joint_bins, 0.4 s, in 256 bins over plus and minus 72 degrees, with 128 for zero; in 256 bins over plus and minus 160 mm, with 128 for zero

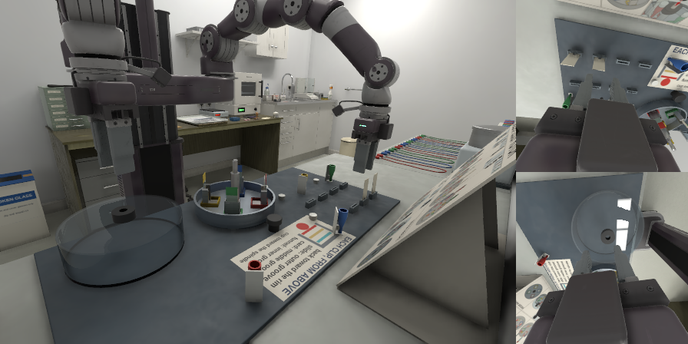R joints 14 16 40 101 0 23 70, 385 -271 1002, 0 0 -100, -99 -11 0, 43. L joints 6 64 14 54 1 49 -9, 586 245 934, -1 -1 -100, -3 -100 2, 34. Torso joints 825. Base. Camera 815 -388 1129, -65 68 -34, 71 70 3

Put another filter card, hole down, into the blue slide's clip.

128 128 128 128 128 128 128 117 129 130 127 126 128 129 129 94 128 128 128 128
